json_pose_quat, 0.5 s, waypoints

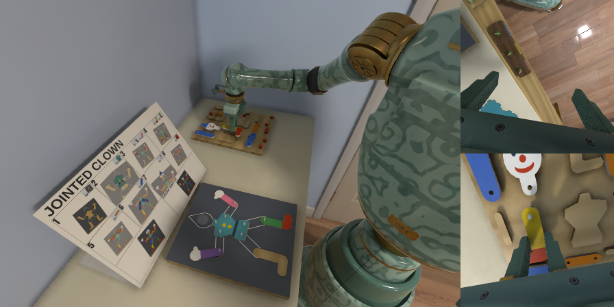R 190 -600 54, 0 -1 -100, -78 -62 0, 22. L 412 120 178, 0 0 -100, 0 100 0, 110. Base. Camera 596 7 603, -39 -61 -69, -85 53 1
{"right": {"position": [0.190, -0.600, 0.054], "rotation": [0.002, 0.900, -0.436, 0.002], "gripper": 0.022}, "left": {"position": [0.412, 0.120, 0.178], "rotation": [0.000, 0.000, -1.000, 0.000], "gripper": 0.110}, "base": [0.000, 0.000, 0.000]}

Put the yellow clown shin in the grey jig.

{"right": {"position": [0.218, -0.528, 0.081], "rotation": [0.002, 0.902, -0.432, 0.002], "gripper": 0.020}}
